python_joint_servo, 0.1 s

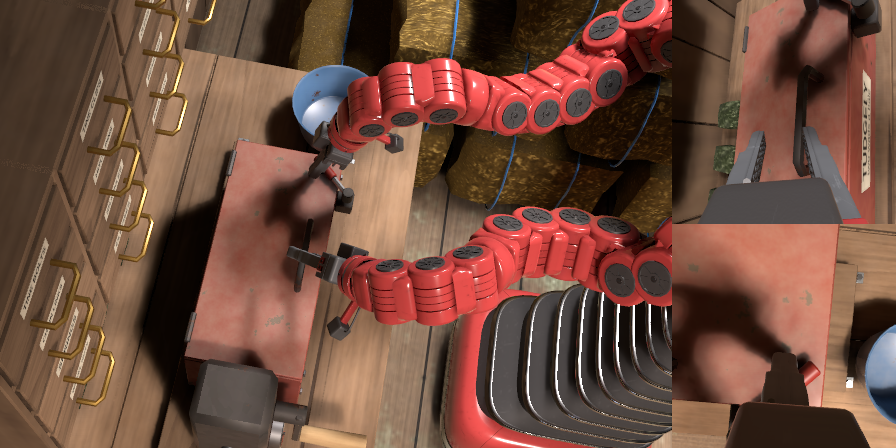R joints 14 16 -29 15 -44 -33 14, 680 17 203, 29 1 -96, 1 -100 0, 0. L joints 41 8 -30 27 -17 -38 -123, 666 203 259, 57 -43 -70, -81 -15 -57, 34. Torso joints 880. Camera 634 821 1666, 0 -44 -90, -98 -17 9
right.servo_j([0.238, 0.275, -0.503, 0.253, -0.765, -0.574, 0.251])
right.gripper.move(0.000)
left.servo_j([0.719, 0.133, -0.530, 0.469, -0.303, -0.666, -2.153])
left.gripper.move(0.034)
torso.move(0.880)

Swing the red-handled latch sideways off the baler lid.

right.servo_j([0.230, 0.241, -0.520, 0.304, -0.864, -0.605, 0.103])
left.servo_j([0.823, 0.125, -0.520, 0.436, -0.173, -0.664, -2.302])
